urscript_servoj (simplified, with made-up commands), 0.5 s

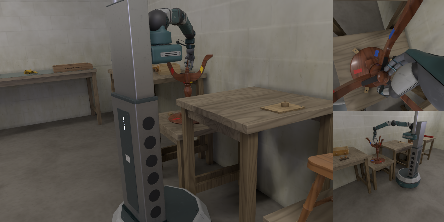R joints -38 76 35 67 14, 561 428 952, -53 -24 -81, 74 34 -58, 39, tips 15 20 124, 24 74 125, 6 74 126. Torso joints 754. Base. Camera -637 -1131 1154, 52 81 -26, 83 -55 -6
servoj([-0.6717, 1.3287, 0.6170, 1.1733, 0.2432])
rq_move(153)
set_thumb([0.015, 0.020, 0.124])
set_index([0.024, 0.074, 0.125])
set_middle([0.006, 0.074, 0.126])
set_torso([0.754])
set_base([0.000, 0.000, 0.0000])

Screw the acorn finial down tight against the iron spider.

servoj([-0.7380, 1.3416, 0.5902, 1.1838, -0.8578])
set_base([0.000, 0.000, 0.0004])
